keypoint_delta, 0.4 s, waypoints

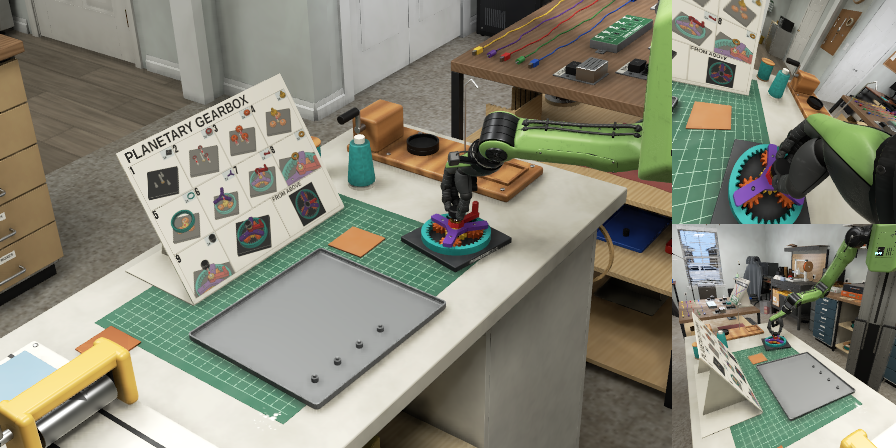R 168 984 1663, -12 99 -3, -28 0 96, 20, tips 15 28 124, 24 63 125, 6 63 125, -10 43 55. Base. Camera 1060, -3 52 86, 100 6 0

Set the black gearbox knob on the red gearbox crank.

R517502501461494510475494484t503520494i498491497m500490496r500498502 B500500499
